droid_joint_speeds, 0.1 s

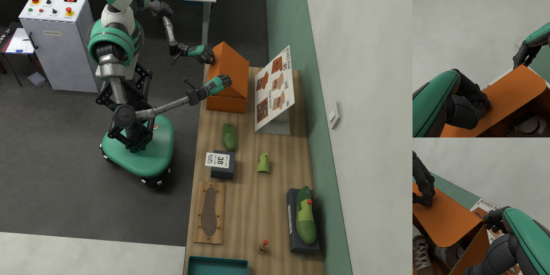R joints 23 59 -35 107 108 -17 -37, 519 -144 210, 37 56 -74, 66 41 64, 80, tips 15 -1 124, 22 93 126, 4 95 125, -12 96 122, -27 97 106. L joints 35 36 -73 122 -48 -62 86, 471 -11 232, 80 -20 -56, -55 14 -83, 0, tips 11 -43 121, 23 -48 124, 2 -52 126, -13 -51 121, -27 -53 109. Torso joints 367. Base. Camera 458 -1384 1513, 0 57 -82, 100 5 4

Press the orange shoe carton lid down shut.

[0.24, 0.26, -0.42, 0.15, -0.46, 0.25, 0.67, 0.16, 0.000, 0.000, 0.000, 0.002, 0.012, -0.006, 0.000, 0.000, 0.000, 0.000, 0.000, 0.000, 0.000, 0.000, 0.000, -0.12, -0.05, -0.04, -0.26, -0.27, 0.12, 0.24, 1.00, 0.009, -0.019, -0.004, 0.000, 0.000, 0.000, 0.000, 0.000, 0.000, 0.000, 0.000, 0.000, 0.000, 0.000, 0.000, 0.001, 0.000, 0.000, 0.00]
